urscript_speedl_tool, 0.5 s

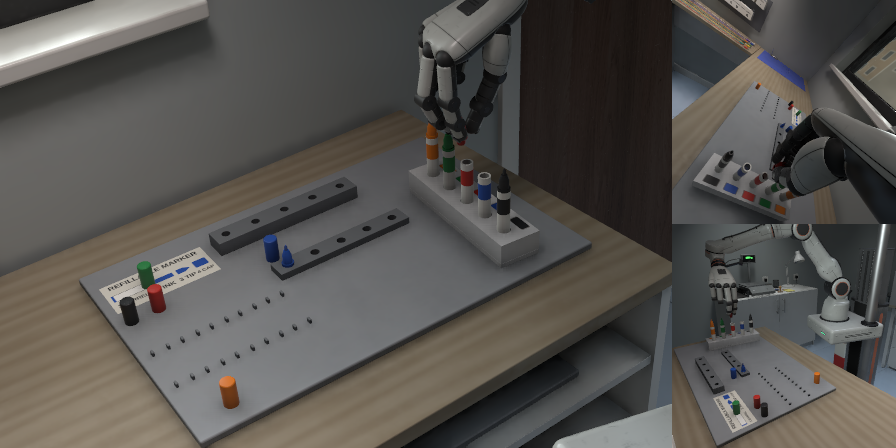R 116 677 1214, -8 100 -2, -92 -8 -38, 4, tips 21 52 177, 34 77 179, 9 79 178, -14 57 90, -31 56 81. Base. Camera 858, -5 56 82, 100 9 0

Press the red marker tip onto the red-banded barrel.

speedl(in_tool([0.005, -0.011, 0.014, 0.01, 0.00, 0.00]), a=5)
rq_move(255)
set_thumb([0.000, 0.000, 0.000])
set_index([0.000, 0.000, 0.000])
set_middle([0.000, 0.000, 0.000])
set_ring([0.000, 0.000, 0.000])
set_little([0.000, 0.000, 0.000])
set_base([0.000, 0.000, 0.000])
